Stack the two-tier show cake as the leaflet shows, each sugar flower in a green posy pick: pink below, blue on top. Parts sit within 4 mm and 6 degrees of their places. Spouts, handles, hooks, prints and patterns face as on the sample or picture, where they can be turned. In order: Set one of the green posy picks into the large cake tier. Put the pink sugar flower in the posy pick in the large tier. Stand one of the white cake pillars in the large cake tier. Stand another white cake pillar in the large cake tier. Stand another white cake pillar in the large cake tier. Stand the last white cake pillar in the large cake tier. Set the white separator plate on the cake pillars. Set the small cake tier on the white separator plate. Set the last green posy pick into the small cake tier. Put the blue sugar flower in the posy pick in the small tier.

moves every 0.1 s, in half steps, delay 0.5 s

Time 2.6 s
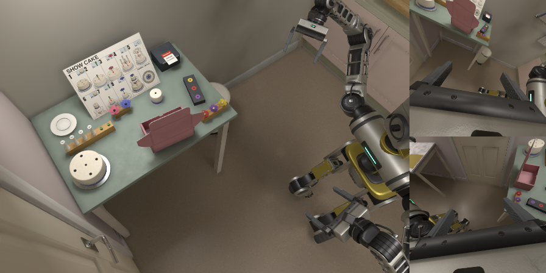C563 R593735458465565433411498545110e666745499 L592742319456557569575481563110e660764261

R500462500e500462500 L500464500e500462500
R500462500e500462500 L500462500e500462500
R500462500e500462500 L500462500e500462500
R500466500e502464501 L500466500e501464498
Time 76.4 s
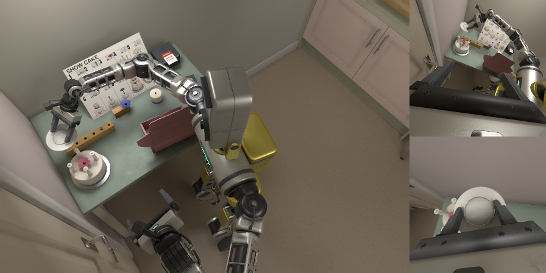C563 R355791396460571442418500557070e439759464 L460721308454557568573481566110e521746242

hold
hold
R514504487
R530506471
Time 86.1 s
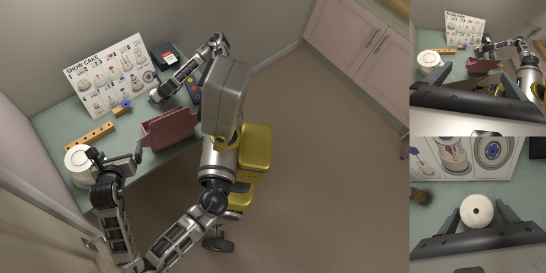C563 R440839480459585534564500577080e517766500 L437721352495557582596481519110e456746265

hold
R500500500500500500497
hold
R500500500500500500497
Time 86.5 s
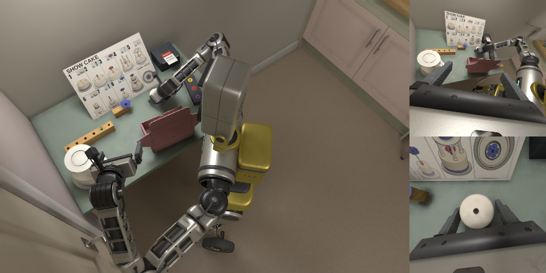C563 R440839480459585534564500577076e517766500 L437721352495557582596481519110e456746265

hold
R500500500500500500497
hold
R500500500500500500497
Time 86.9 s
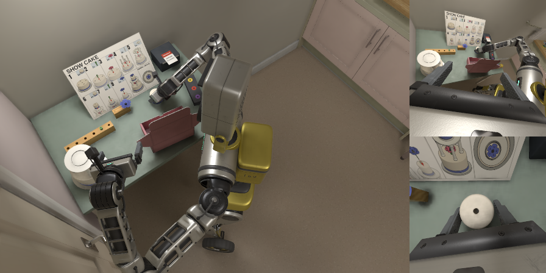C563 R440839480459585534564500577070e517766500 L437721352495557582596481519110e456746265

hold
R500500500500500500497
hold
hold
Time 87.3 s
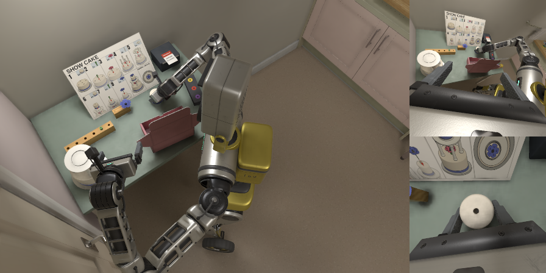C563 R440839480459585534564500577064e517766500 L437721352495557582596481519110e456746265

R500500500500500500496
R500500500500500500509
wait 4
R497482496500498500500
R492462486500496500500
R476452464499488502500
R459450441500478500500
R448448424500472500500
R445446418500470500500e438508485
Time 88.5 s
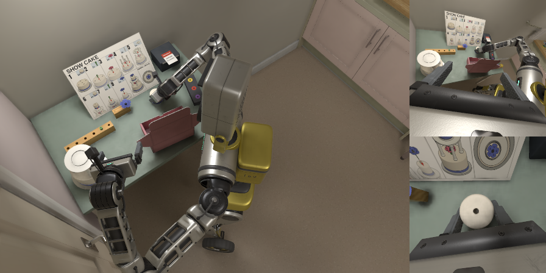C563 R440838480460585534564500577061e517765500 L437721352495557582596481519110e456746265

R444446415500470500500e431504481
R443446417500470500500e430502478
R444448415500470500500
R442448414499468502500
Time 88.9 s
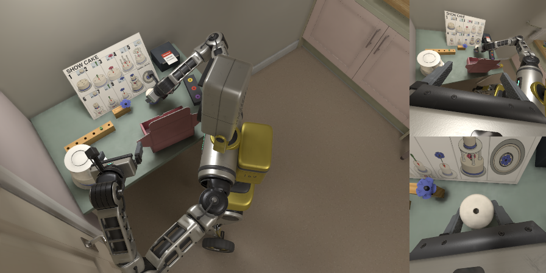C563 R433828471456585529555500584061e511766499 L438721352495557582596481519110e456746265

R442448414499468502500
R443452412500470500500
R442456409500470500500
R440458409499468502500
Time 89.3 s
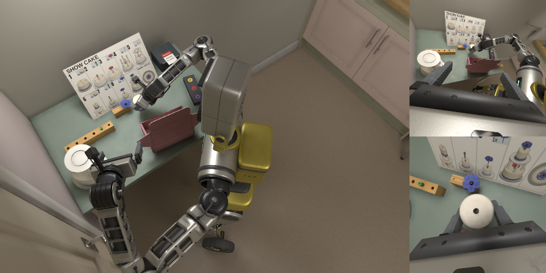C563 R421816453450585518534500594061e495767494 L437721352495557582596481519110e456746265

R440460409499468502500e435482444
R440464409499470502500e438478442
R440468409500470500500
R441470407500470500500
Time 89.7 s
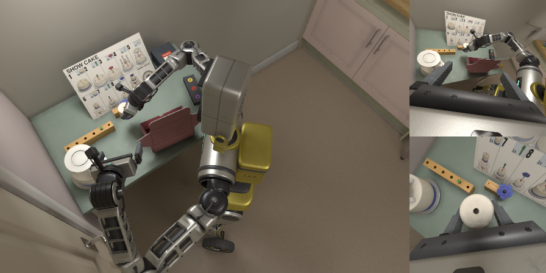C563 R408806433448585506512500599061e479766485 L438721352495557582596481519110e456746265

R441468407499470502500
R442470409499470502500
R450476420499470502500
R458484434499474502500
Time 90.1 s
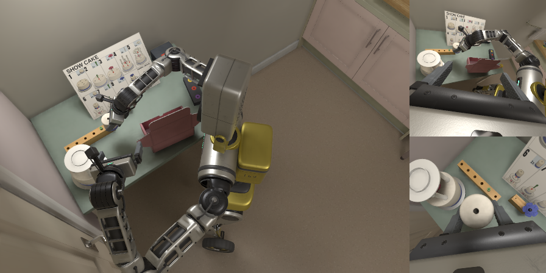C563 R395798414447585494488500599061e466763472 L438721352495557582596481519110e456746265

R472498455500484500500
R484508475
R493508492
R498504499
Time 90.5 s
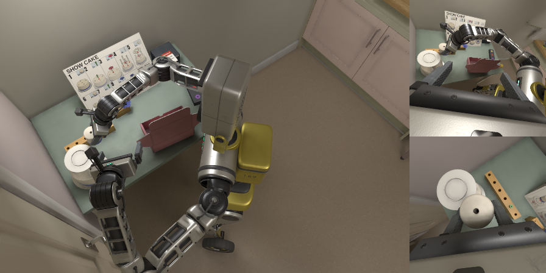C563 R383792393451585482466500594061e456759455 L437721352495557582596481519110e456746265

R500500500
hold
hold
hold
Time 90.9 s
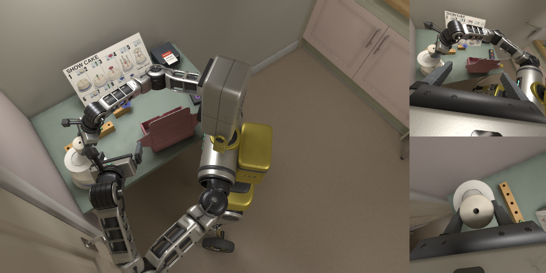C563 R377791385453585477456500590061e453758448 L437721352495557582596481519110e456746265

hold
R491502488
R479506475
R475510471
R479510475
R488512484
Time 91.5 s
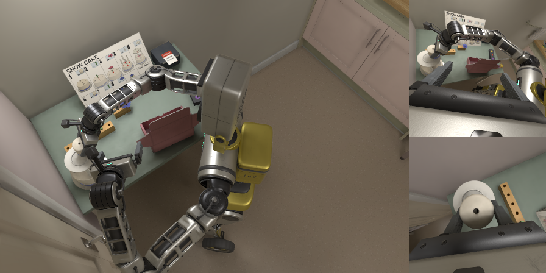C563 R377792385452585477457500590061e453758448 L437721352495557582596481519110e456746265

R495514493
R496516498
R498516499
R501516498
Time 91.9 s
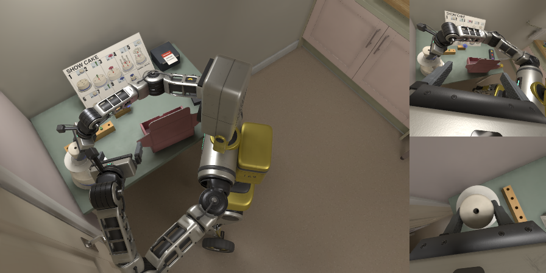C563 R373794379453585477456500590061e451758440 L437721352495557582596481519110e456746265

R502514501
hold
hold
R500504500
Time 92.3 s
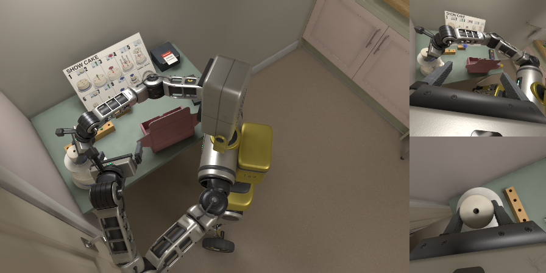C563 R372797378452585477457500590061e451760439 L437721352495557582596481519110e456746265

hold
R500500500500500500500
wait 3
R500500500500500500520
hold
hold
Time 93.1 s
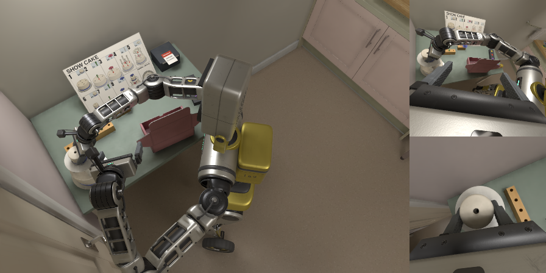C563 R372798378452585477456500590061e451761439 L437721352495557582596481519110e456746265

hold
hold
R500486500
R500470500
R500456500
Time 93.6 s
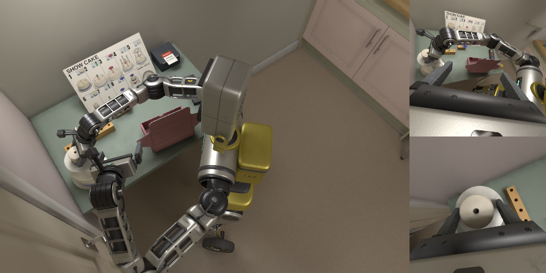C563 R372798378452585477456500590081e451761439 L437721352495557582596481519110e456746265

R500450500500500500497
R497448505500500500496
R497450514
R491458541499500502497
R485470569
